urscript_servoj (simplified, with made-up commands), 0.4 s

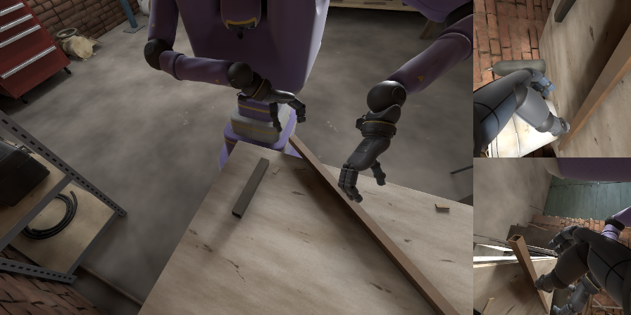R joints 57 0 -89 92 59 -35 -70, 325 217 109, 46 56 -69, -77 64 1, 61, tips 17 2 106, 26 79 107, 7 79 107. L joints 5 71 -24 116 11 -41 8, 480 442 120, 43 55 -72, -78 62 1, 62, tips 17 -1 106, 26 -79 107, 7 -79 107. Torso joints 321. Camera 810 309 587, -52 -32 -80, -41 91 -9
right: servoj([0.9968, 0.0021, -1.5567, 1.6036, 1.0255, -0.6124, -1.2276])
right: rq_move(65)
right: set_thumb([0.017, 0.002, 0.106])
right: set_index([0.026, 0.079, 0.107])
right: set_middle([0.007, 0.079, 0.107])
left: servoj([0.0835, 1.2400, -0.4126, 2.0324, 0.1878, -0.7146, 0.1340])
left: rq_move(64)
left: set_thumb([0.017, -0.001, 0.106])
left: set_index([0.026, -0.079, 0.107])
left: set_middle([0.007, -0.079, 0.107])
set_torso([0.321])

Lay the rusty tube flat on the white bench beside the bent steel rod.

right: servoj([1.0115, 0.0808, -1.5412, 1.7153, 1.0166, -0.6422, -1.1929])
right: rq_move(64)
left: servoj([0.0441, 1.2740, -0.3823, 2.1394, 0.1723, -0.7929, 0.1837])
left: rq_move(62)
